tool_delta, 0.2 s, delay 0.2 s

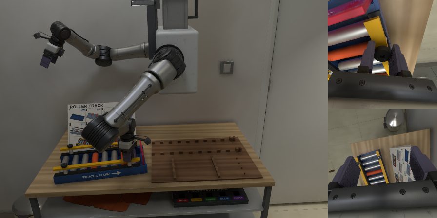R -590 271 1339, -50 87 -2, -3 0 100, 94. L -191 710 1132, -1 100 0, -29 0 -96, 29. Base. Camera 810, -1 37 93, 100 3 0

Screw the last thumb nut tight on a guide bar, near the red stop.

R500500500 L500500500501501576495 B500500500
